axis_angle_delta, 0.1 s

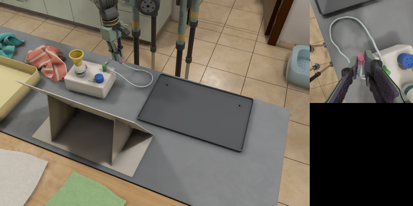R 592 32 132, 7 17 -98, 97 -24 2, 13. Camera 1402 550 938, -60 -26 -76, -41 91 2

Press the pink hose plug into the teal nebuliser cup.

position: 0.3 -2.0 0.3; rotation: 0.00 0.00 -1.00 9.5; gripper: 0.0
